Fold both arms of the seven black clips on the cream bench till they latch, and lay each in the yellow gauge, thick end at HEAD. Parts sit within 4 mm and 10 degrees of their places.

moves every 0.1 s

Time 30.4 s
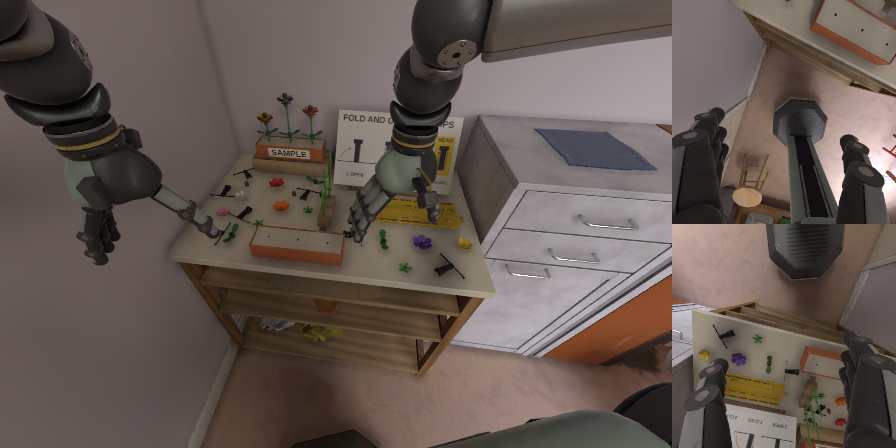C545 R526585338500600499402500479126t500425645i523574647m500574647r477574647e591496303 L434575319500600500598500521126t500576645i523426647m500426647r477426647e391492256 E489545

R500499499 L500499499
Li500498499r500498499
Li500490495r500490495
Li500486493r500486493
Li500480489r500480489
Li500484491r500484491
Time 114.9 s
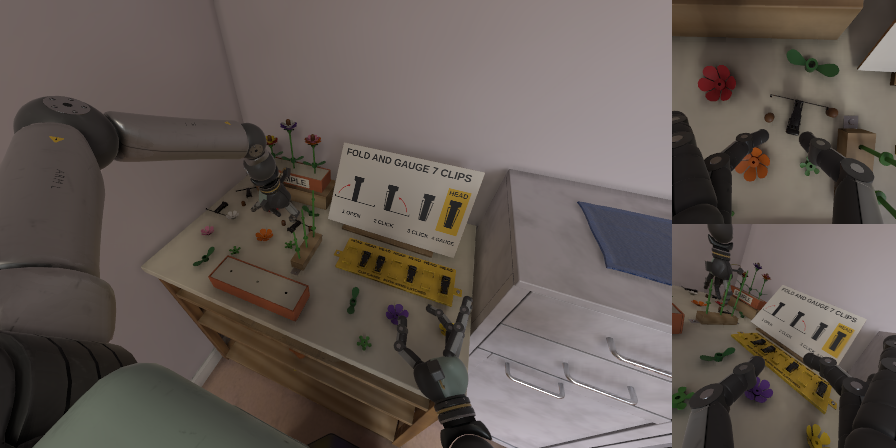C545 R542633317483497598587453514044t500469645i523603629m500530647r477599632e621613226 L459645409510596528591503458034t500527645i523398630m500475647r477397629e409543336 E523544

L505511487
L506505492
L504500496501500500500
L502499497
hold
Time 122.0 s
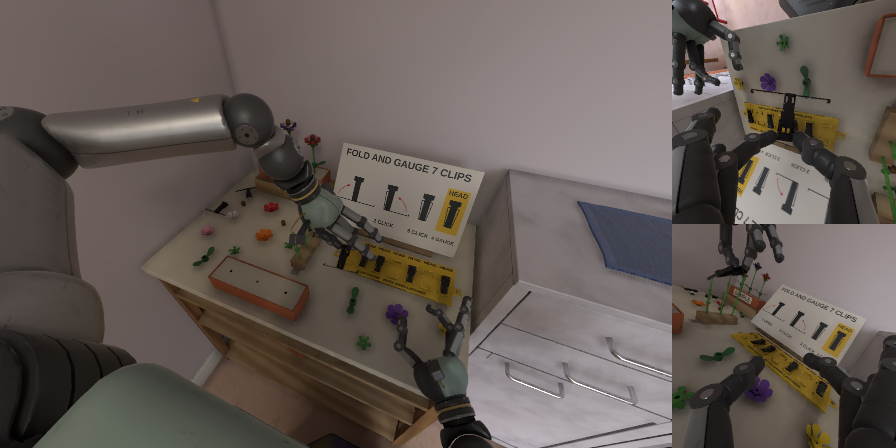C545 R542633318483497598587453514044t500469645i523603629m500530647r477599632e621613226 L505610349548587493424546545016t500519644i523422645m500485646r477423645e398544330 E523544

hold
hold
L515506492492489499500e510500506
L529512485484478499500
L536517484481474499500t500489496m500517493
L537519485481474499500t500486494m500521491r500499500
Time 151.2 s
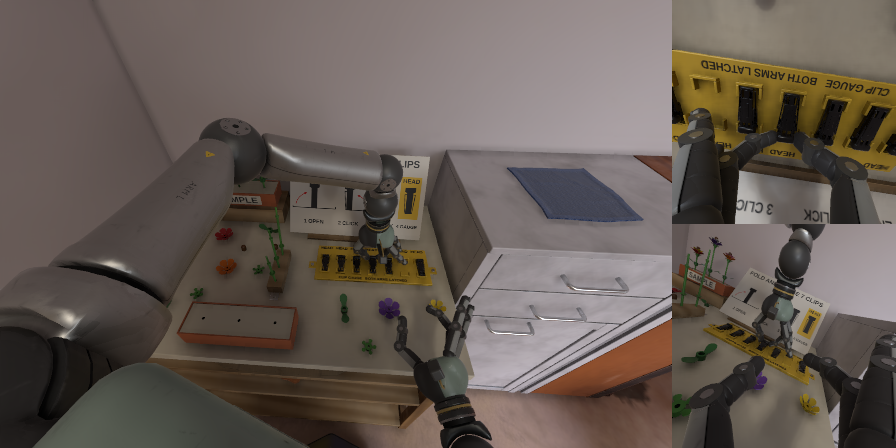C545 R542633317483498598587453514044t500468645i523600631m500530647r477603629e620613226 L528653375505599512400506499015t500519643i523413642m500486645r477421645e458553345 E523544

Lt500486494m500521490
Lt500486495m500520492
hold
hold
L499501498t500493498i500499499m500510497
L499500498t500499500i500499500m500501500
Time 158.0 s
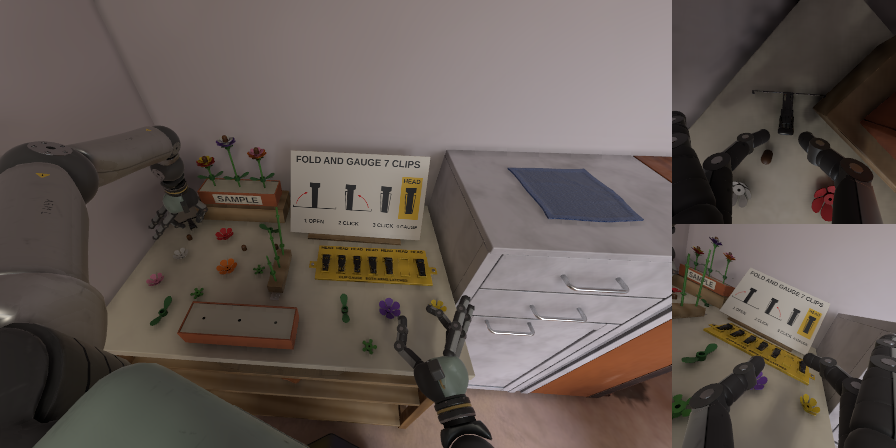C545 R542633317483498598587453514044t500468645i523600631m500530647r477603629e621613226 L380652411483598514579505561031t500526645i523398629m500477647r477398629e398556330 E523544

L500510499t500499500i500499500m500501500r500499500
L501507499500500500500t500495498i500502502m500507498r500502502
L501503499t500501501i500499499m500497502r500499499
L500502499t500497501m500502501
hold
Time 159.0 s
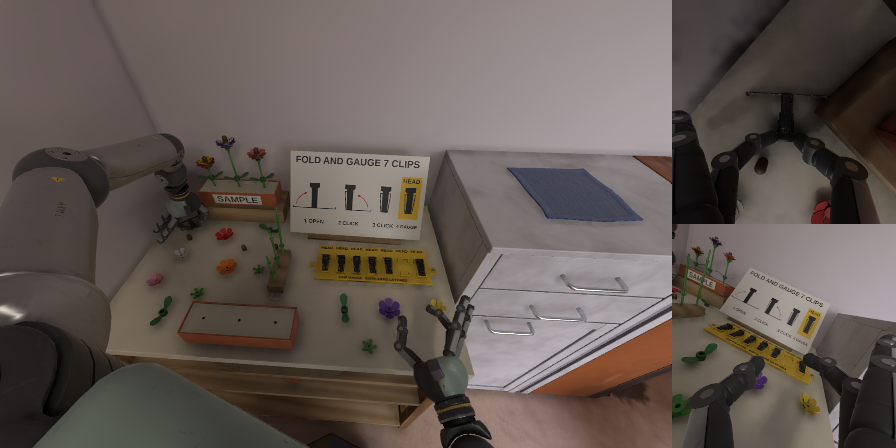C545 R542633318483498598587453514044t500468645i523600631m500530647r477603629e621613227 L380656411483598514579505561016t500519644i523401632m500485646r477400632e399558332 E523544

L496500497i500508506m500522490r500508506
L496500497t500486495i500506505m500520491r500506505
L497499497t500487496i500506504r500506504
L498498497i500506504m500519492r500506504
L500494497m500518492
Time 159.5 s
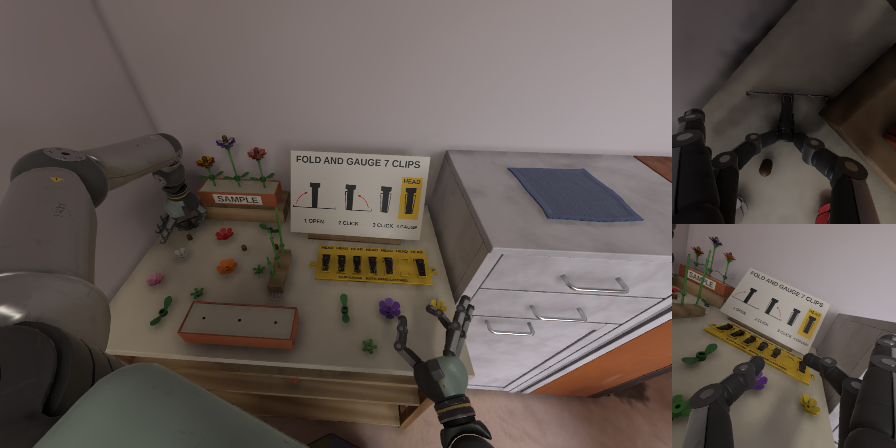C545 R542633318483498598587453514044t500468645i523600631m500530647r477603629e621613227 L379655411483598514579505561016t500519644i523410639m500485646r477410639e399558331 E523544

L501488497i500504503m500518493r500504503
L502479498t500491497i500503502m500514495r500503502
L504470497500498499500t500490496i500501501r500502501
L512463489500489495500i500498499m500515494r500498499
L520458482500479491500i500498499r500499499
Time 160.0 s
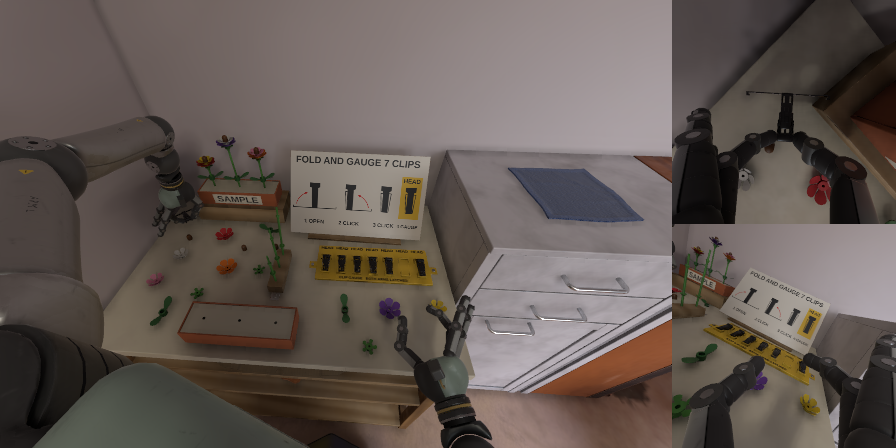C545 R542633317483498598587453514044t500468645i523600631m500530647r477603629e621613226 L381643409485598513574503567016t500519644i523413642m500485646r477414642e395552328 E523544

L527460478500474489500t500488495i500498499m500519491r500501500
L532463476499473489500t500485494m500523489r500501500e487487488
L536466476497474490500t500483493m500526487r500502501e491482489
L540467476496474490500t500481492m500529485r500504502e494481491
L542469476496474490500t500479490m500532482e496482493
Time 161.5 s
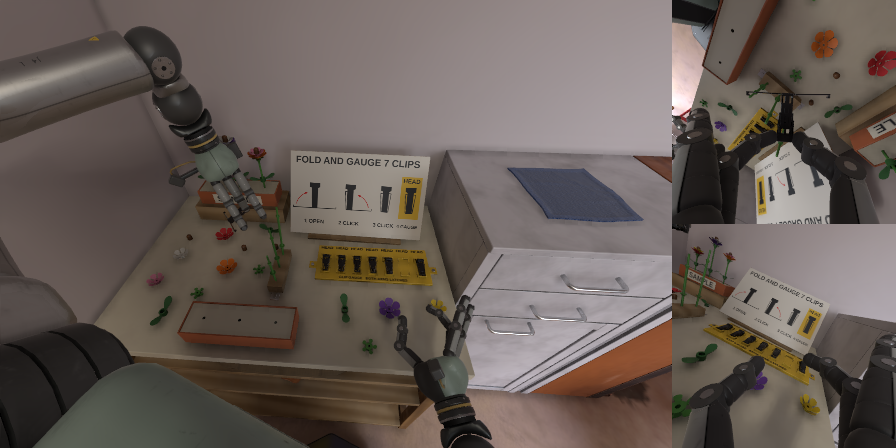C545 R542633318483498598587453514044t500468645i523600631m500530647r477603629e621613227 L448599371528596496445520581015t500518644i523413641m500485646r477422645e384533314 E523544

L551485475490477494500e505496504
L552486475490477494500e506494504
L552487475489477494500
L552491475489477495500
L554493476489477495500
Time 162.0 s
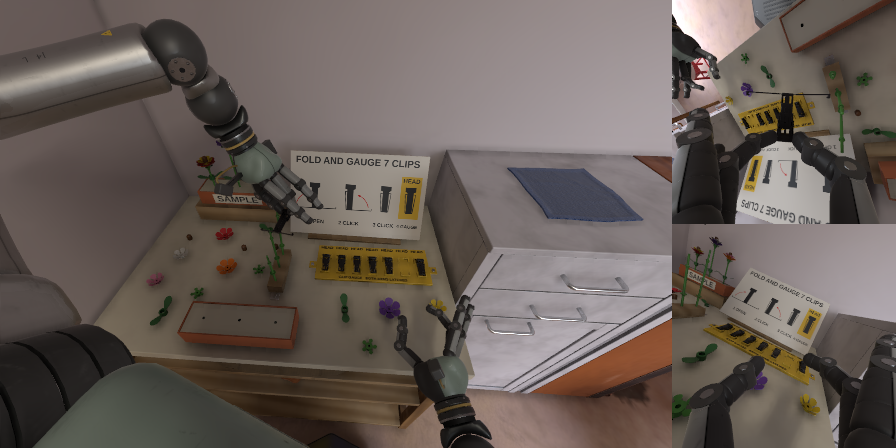C545 R542633318483498598587453514044t500468645i523600631m500530647r477603629e621613227 L476593358539592493420538546015t500518644i523413641m500485646r477422645e388531317 E523544

L555496476488478495500
L554499476488479495500e517496514
L554504477488479495500e520496515
L552507478489481495500e522497516
L533505485493489496500e514501511
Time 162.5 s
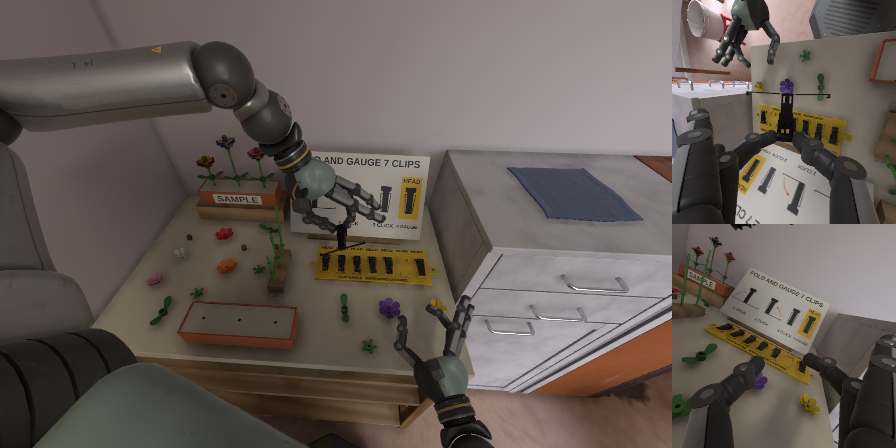C545 R542633318483498598587453514044t500468645i523600631m500530647r477603629e621613227 L502593347548587491413549507015t500518644i523413641m500485646r477422645e397528325 E523544

L512501494497496498500
Lt500480491m500530483r500501500
L500499499500500499500t500486495i500500499m500522490r500502501
L504501497500499499500t500491497m500515494
L522509491496493499500
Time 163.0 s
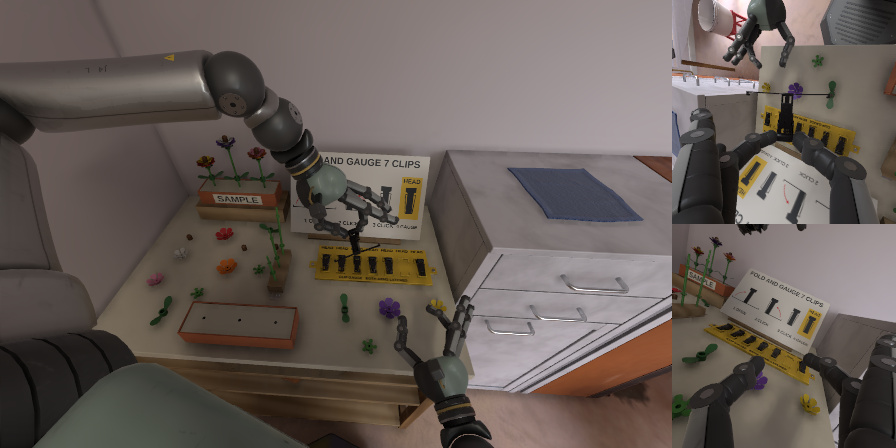C545 R542633318483498598587453514044t500468645i523600631m500530647r477603629e621613227 L508594345551585491414551498016t500519644i523415642m500485646r477424646e399529326 E523544

L542519485492487498500i500497498r500500499
L549531484495490499500t500489496m500517493r500499499
L547539486500496500500t500486495m500521491e546506525
L538547490t500484493i500495497m500524488e544513522
L528551494502500500500t500482492m500527486r500499500e538519518
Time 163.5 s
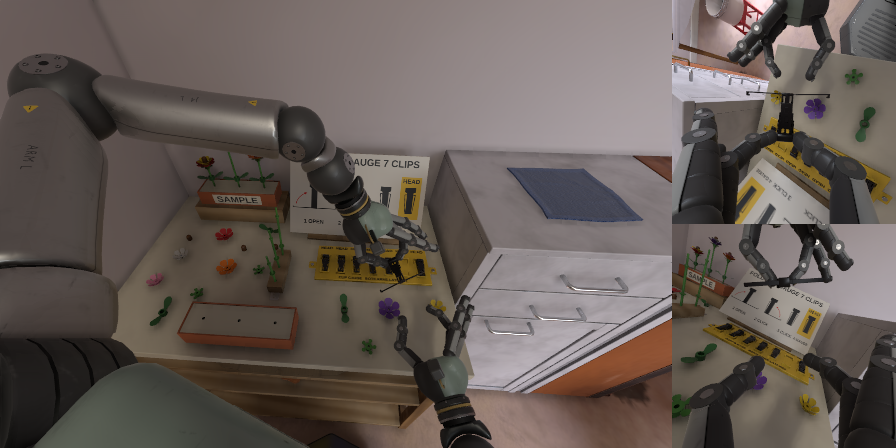C545 R542633318483498598587454514044t500468645i523600631m500530647r477603629e620613227 L530612338553585492416551484016t500519644i523415643m500485646r477423645e418533338 E523544

L517546498t500479490m500531483
L508534501t500477489m500534481
L503521501501500500500
L501511500t500480491m500531483
L500504500t500486495i500501500m500522490r500502501
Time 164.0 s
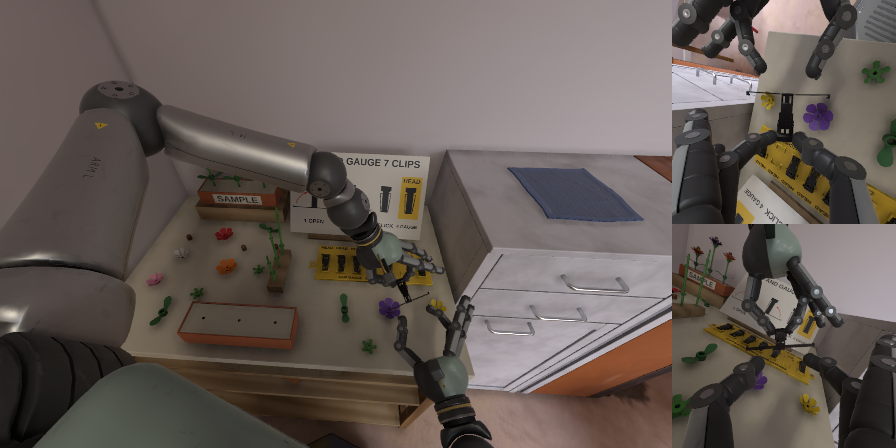C545 R542633317483498598587453514044t500468645i523600631m500530647r477603629e621613227 L536628338552585493415551485015t500518644i523411640m500485646r477422645e427540342 E523544

Lt500491497m500515494
Lr500501500
Li500503502
Li500505503r500499499
hold
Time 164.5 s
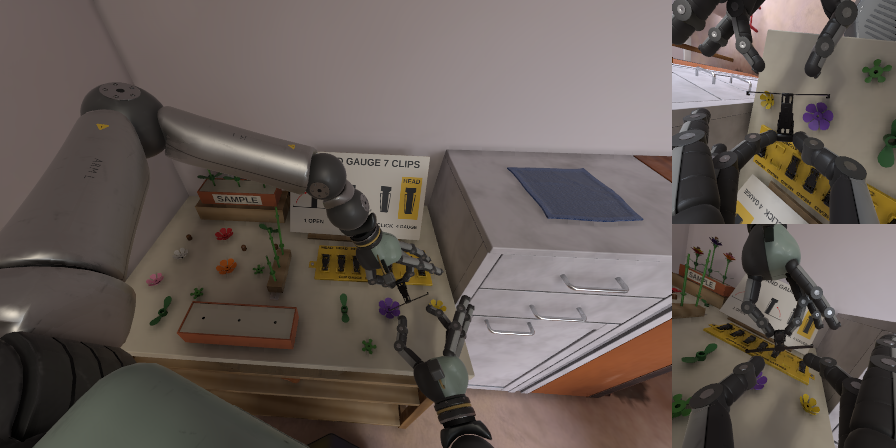C545 R542633318483498598587453514044t500468645i523600631m500530647r477603629e621613227 L536629338553585493415551485016t500519644i523415642m500485646r477424645e427541342 E523544

Li500502501
hold
L499500499
hold
L499500499
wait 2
R497499505498498500500t500497500m500504500
R494499511497497501500t500496500
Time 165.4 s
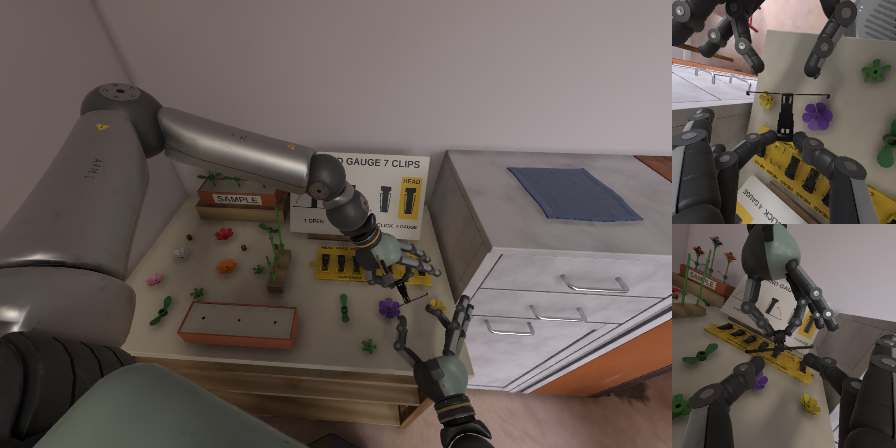C545 R541633318482499598587454516044t500468645i523600631m500530647r477603629e621613227 L536629338552585493415551485016t500519644i523417643m500485646r477423645e426541342 E523544

R494499514498498501500
R495499513t500499500m500501500
R496498512t500499500
R497498511t500502500i500502498m500498500
R498499510t500505500m500495500
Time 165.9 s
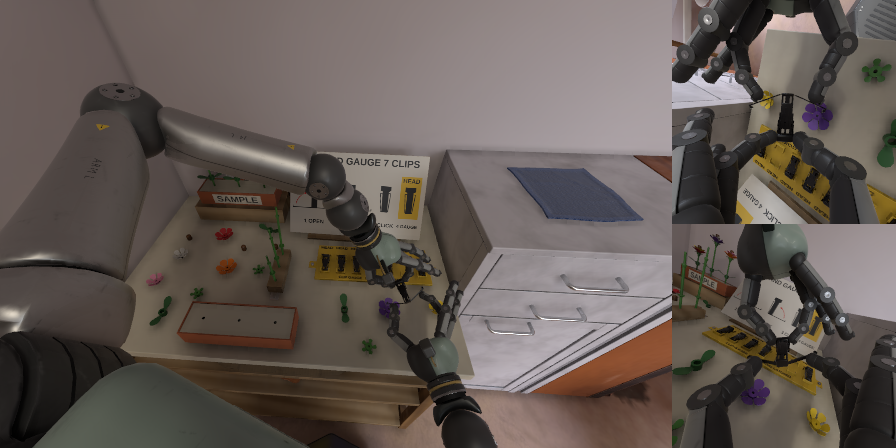C545 R539632325480500598587455518050t500466645i523600631m500533646r477603629e620613232 L536629339552585494415551485016t500519644i523417643m500485646r477423645e426541342 E523544

R498499509t500509500m500492500
R498499508t500502500m500497500 Lt500489496i500501500m500517493r500499500
R498499507t500504499i500501499m500494499r500498502 Lt500486495m500521491
R498499506i500499500r500497503 Lt500484493i500501500m500524488
R498499504t500507498m500491498r500496503 Lt500482492i500503501m500527486
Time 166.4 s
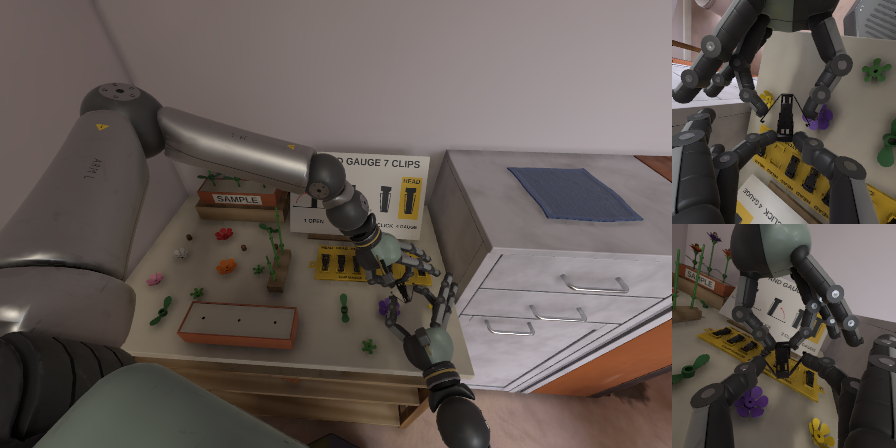C545 R538632330480500598587455518038t500470645i523598633m500527646r477601630e619613235 L536629339553585494415551485016t500518644i523418643m500485646r477422645e426541342 E523544

R499499503t500506499i500499500m500493499r500497503 Lt500479491i500504501m500531484
R499499503 Lt500478489i500504502m500534481
Rt500505500m500496500r500496503 Li500502501
R499499501t500505499m500495499r500497502
Rt500506499i500504497m500494499
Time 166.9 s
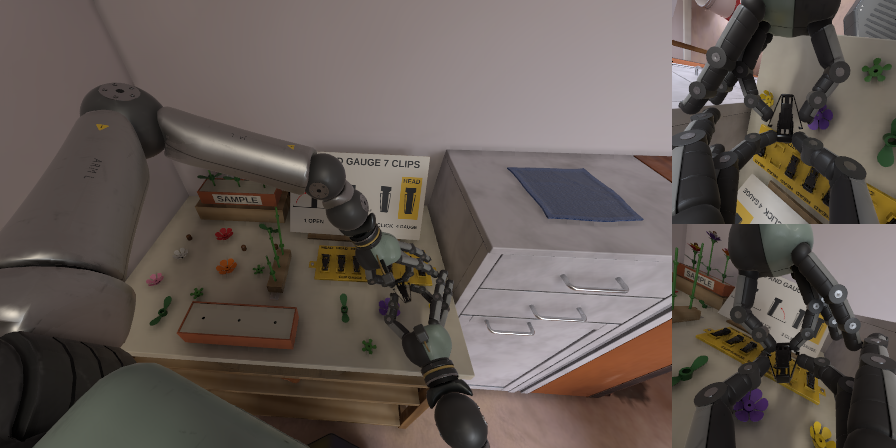C545 R537633331480501598587455518028t500476644i523593637m500522645r477596635e618613235 L536629339553585494415551485015t500518644i523422645m500485646r477422645e426541342 E523544

Rt500506499i500503498m500492498r500496503
Rt500507499i500502498m500491498r500495504
Rt500507499m500490498r500494504
R500499500t500508498i500499501m500490497r500496502 Lt500481491i500501500m500531483r500501500
Rt500509498i500495503m500489497r500498501 Lt500487495i500502501m500522490r500502501
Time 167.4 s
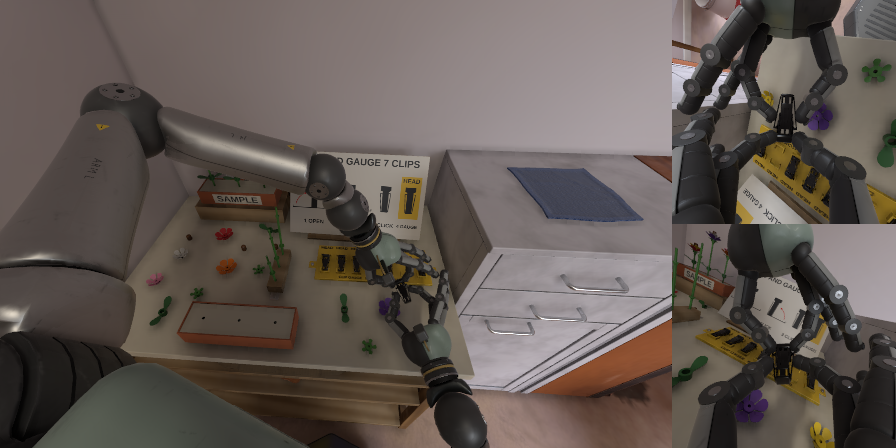C545 R537632331480500598587455518019t500480643i523595636m500517645r477589639e618613236 L536629338553585494415551485015t500518644i523422645m500485646r477422645e426541342 E523544

Rt500510497i500494504m500488496r500496502
Rt500510497i500496503m500487496r500495503 Lt500488495m500521491
Rt500508498i500498501m500490497r500496502 Lt500491497m500515494
Rt500502499i500501499m500497499r500501499 L499500499i500499500
R500499498t500499500i500502499m500500499r500504498 Lt500488496i500499499m500519492r500499499
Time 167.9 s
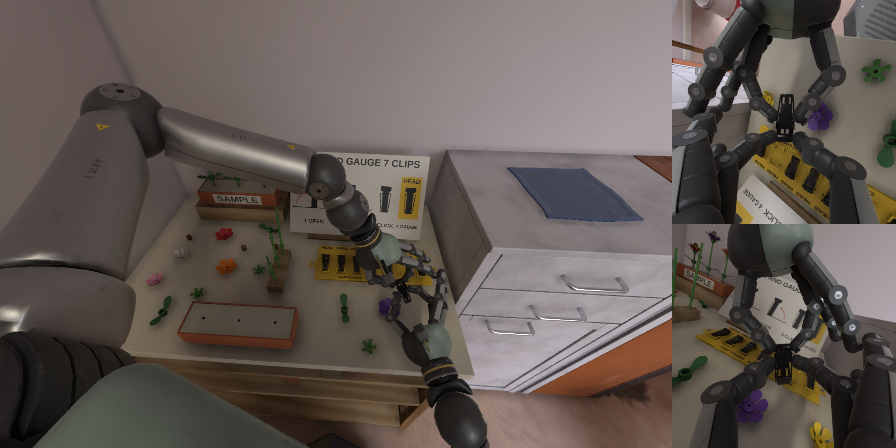C545 R537632331480500598587455518016t500482643i523589639m500515645r477585641e618613236 L536629338553585494415551485016t500518644i523424646m500484646r477424646e426541342 E523544

Rt500499500m500501500e502497503 Lt500486494m500523489
R500499497t500499500m500501500 Lt500487495m500521491r500499500
R500499495t500499500m500501500 L499499501t500491497m500515494
R501500491t500497500i500500499m500503500 L499500504
R503500484t500492500i500504497m500508501r500504497 L499507512502501502500
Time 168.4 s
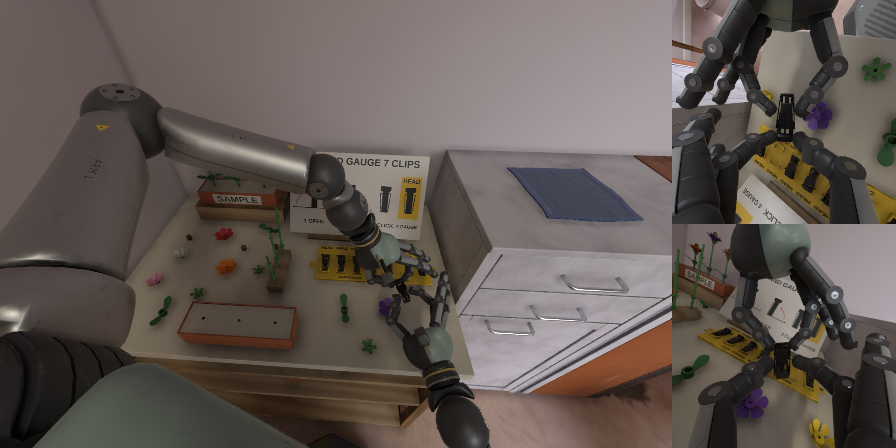C545 R538632329480500598587455518020t500479644i523592638m500517644r477590639e619613235 L535629339552585493415551485016t500519644i523423645m500485646r477422646e426541342 E523544

R505500478t500490501i500508494m500511502r500508494 L501515521503502504500t500490496
R508500474502501499500m500510502r500510492 L507519531506503507500e529498505
R508500473503502499500i500507494m500507501r500509493 L513520538509504511500
R506500482r500506495 L519515541509506514500t500489496m500517493r500500499
R502500493501501500500i500504496m500502500r500504497 L522511540507506516500t500487495i500499500m500521491
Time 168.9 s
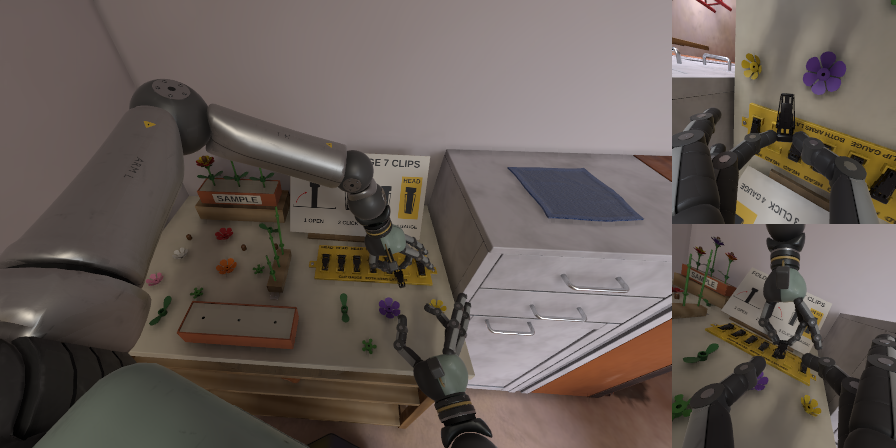C545 R541632318482498598587453515041t500470645i523598633m500529646r477600631e621613226 L540639357538593500407538497016t500519644i523423645m500485646r477423646e445540345 E523544

Rt500499500 L522507535502506516500t500484493m500524488
R499499499i500503498m500501500 L521504531498506516500t500482492m500528486e577497486
Ri500502498 L517503526496506515500t500478490m500532482r500499500
Ri500504496 L513503520495505513500t500478489m500534481
Ri500504497 L508504512495503509500t500477489e553524479
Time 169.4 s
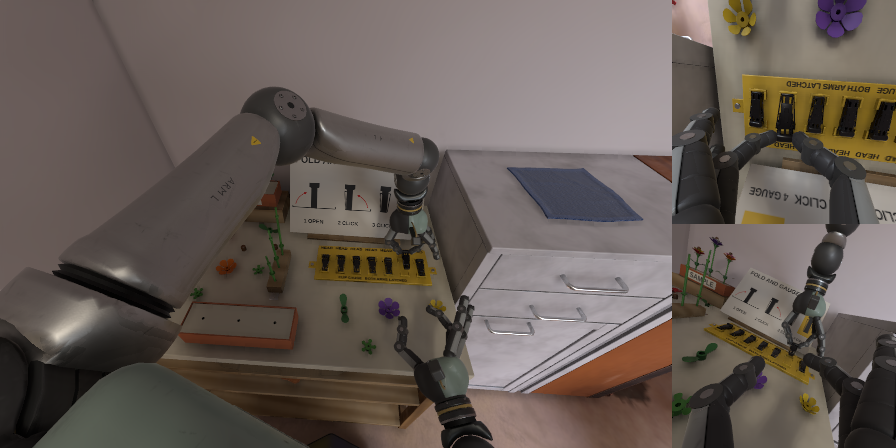C545 R541633317482498598587454515043t500469645i523599632m500530646r477603629e620613226 L549643373510599494401510508015t500518644i523422645m500485646r477422645e482542337 E523544

L504502506497502505500t500479490i500501500m500532483e534522485
L499501502499501503500t500482492m500529485r500501501
Lt500488495i500503501m500521491r500503501
Lt500491497i500501501m500516494r500502501
Lr500501500
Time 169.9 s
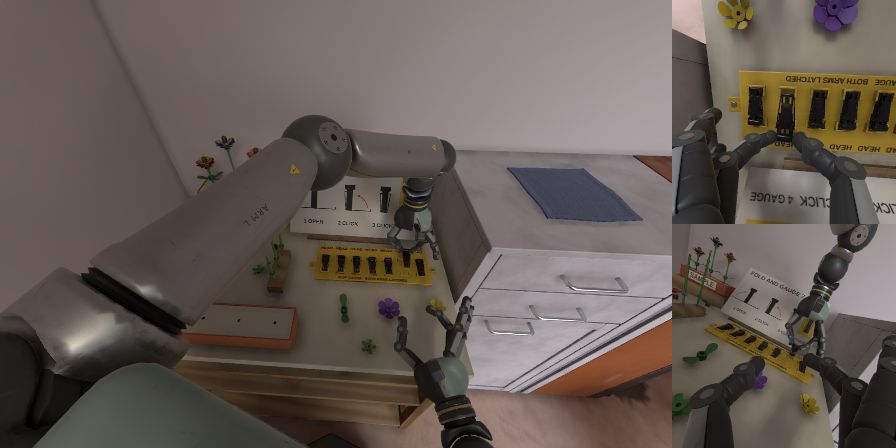C545 R541633317482498598587454515043t500469645i523603629m500530646r477602629e620613226 L551643375504599490401505510016t500518644i523424646m500485646r477424646e491547333 E523544

Li500499500
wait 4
L498500499
hold
L498499499
hold
L498499499
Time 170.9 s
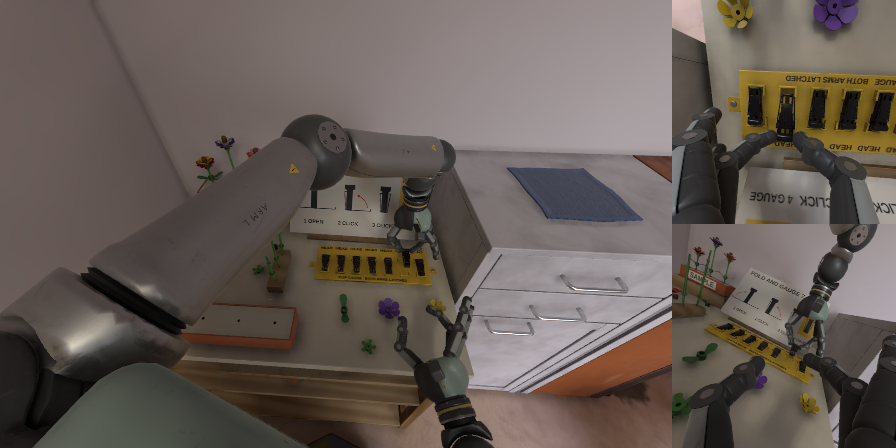C545 R541633317482498598587454515043t500469645i523603629m500530646r477602629e620613226 L550643375504599491401505509016t500519644i523423646m500485646r477424646e491547334 E523544

hold
L498503498500499500500
L498508497500498500500
L498510497
L498510499
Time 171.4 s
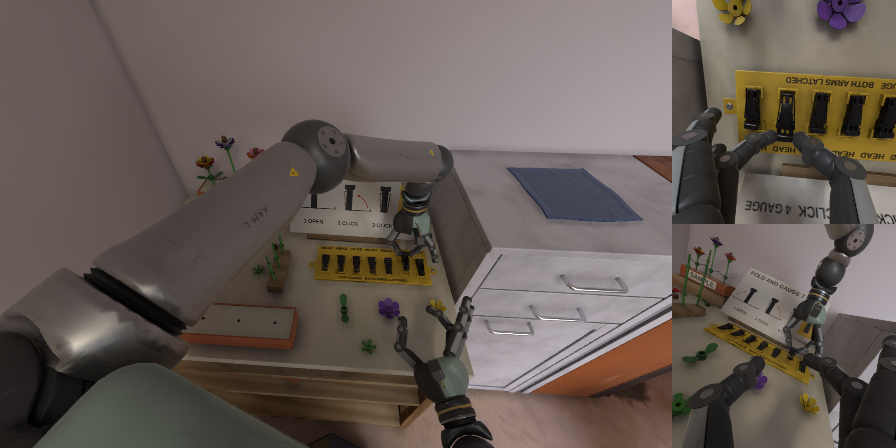C545 R541633317482498598587454515043t500469645i523603629m500530646r477602629e620613226 L550647374504599491400505508016t500519644i523423646m500485646r477424646e491549334 E523544

L498510499
L498510499
L498507499
L499504499e504511498
L499502498
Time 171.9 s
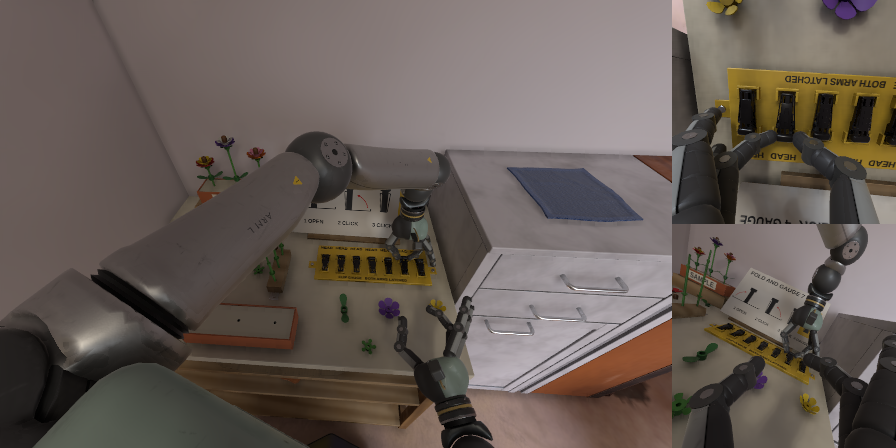C545 R541632317482498598587454515043t500469645i523603629m500530646r477602629e620613226 L550651374504599491400505508016t500519644i523423646m500485646r477424646e492553334 E523544

L498501496
L498500496
L498500496t500491497m500514495r500499500
L498501496t500492497m500512495
L499502496m500512496
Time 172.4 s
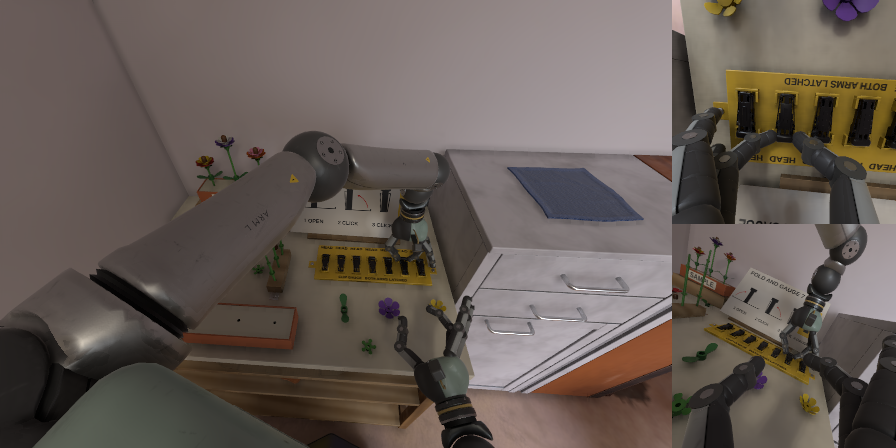C545 R541632317482498598587454515043t500469645i523603629m500530646r477602629e620613226 L550652374505599491400505507016t500518644i523423646m500484646r477423645e491553334 E523544

L499502496
hold
hold
L499501497
L500501498t500494498m500509497
Lt500498499m500503499
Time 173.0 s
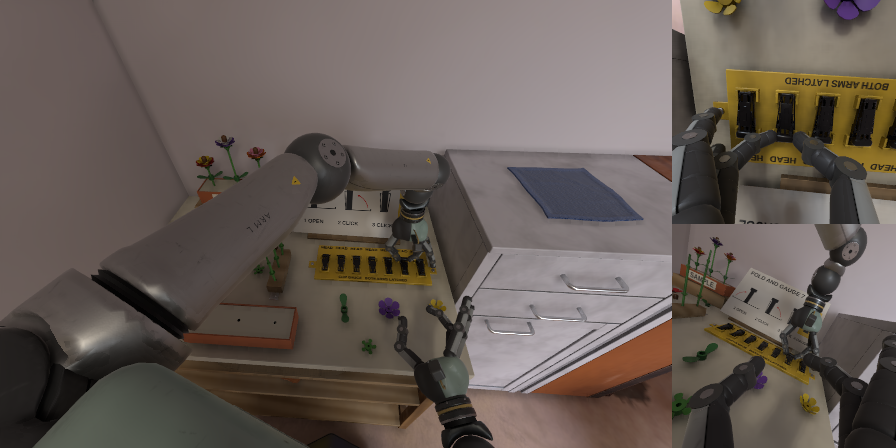C545 R541632317482498598587453515043t500469645i523603629m500530646r477602629e621613226 L550652374505599491400505508017t500519644i523423646m500484646r477423645e491554334 E523544

L500500497t500501500m500499500
L499499497
Lm500499500
Lt500501500m500499500
Lt500503500m500497500
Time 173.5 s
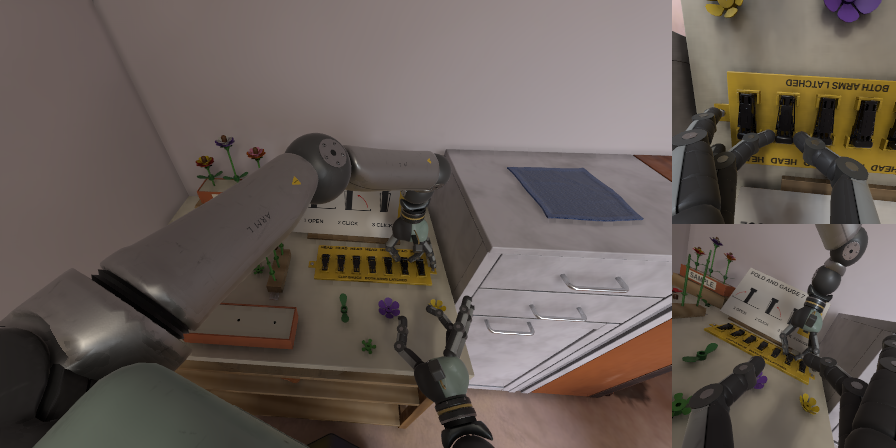C545 R541632317482498598587454515043t500469645i523603629m500530646r477602629e620613226 L551652374504599491400505508020t500520644i523423646m500482647r477423645e491554334 E523544

hold
Li500497499r500497499
Li500486493m500498500r500486493
Li500481489m500498500r500486492
L499496499t500501501i500483489r500487492
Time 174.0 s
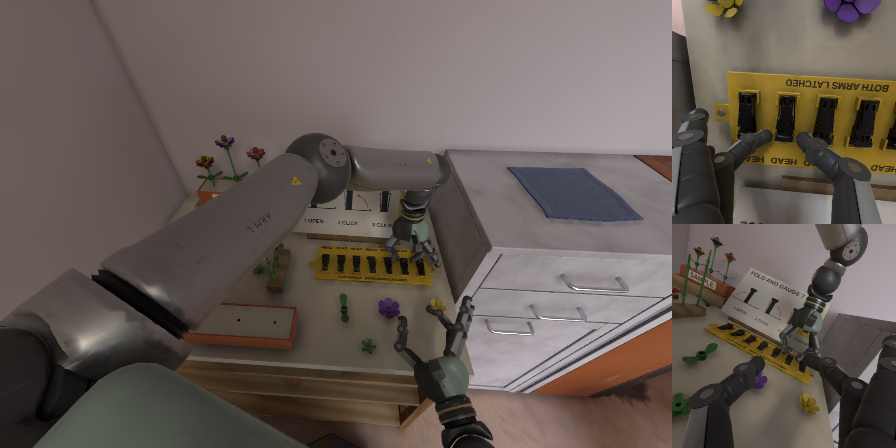C545 R541632317482498598587454515043t500469645i523603629m500530646r477602629e620613226 L551652374504599491400505508026t500523644i523409639m500479647r477411640e491554334 E523544

L498491500t500502501i500487490m500497500r500490493
L498479500i500491493m500498500r500489492
L498467500i500494495r500491493
L495453496500500498500t500501500
L492445492499500497500
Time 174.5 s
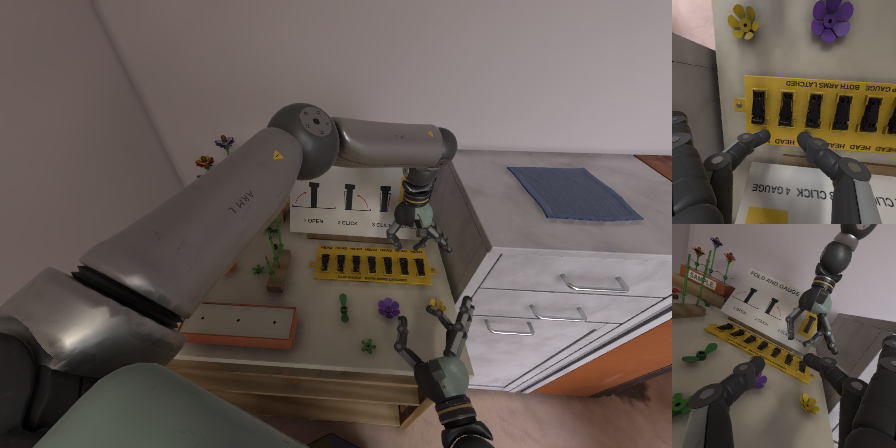C545 R541632317482498598587454515043t500469645i523603629m500530646r477602629e620613226 L549635373506599491401507508030t500524645i523398630m500477647r477398630e487544335 E523544

L491441495
L493443499
L500455503500500501500
L505467506500500503500
L506482505e527495483
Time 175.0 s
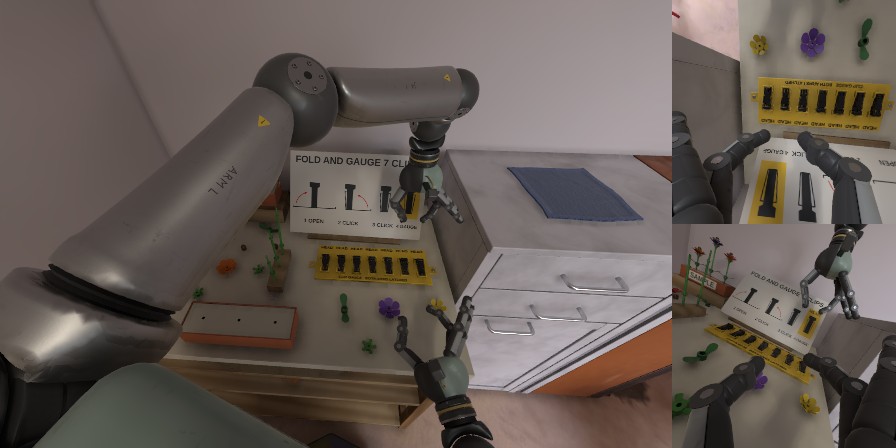C545 R541632317482498598587453515043t500469645i523603629m500530646r477602629e621613226 L549611374505599491400506508030t500525645i523398629m500477647r477398630e487530332 E523544

L504490503e515497490
Le507501496
hold
hold
L499499499
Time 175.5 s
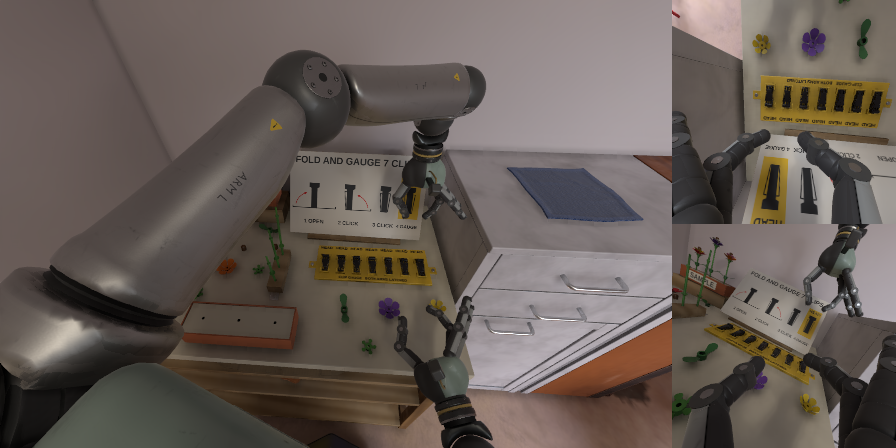C545 R541633317482498598587453515043t500469645i523603629m500530646r477602629e621613226 L550610375505599490400505508030t500525645i523398629m500477647r477398630e490529330 E523544

hold
hold
hold
hold
hold
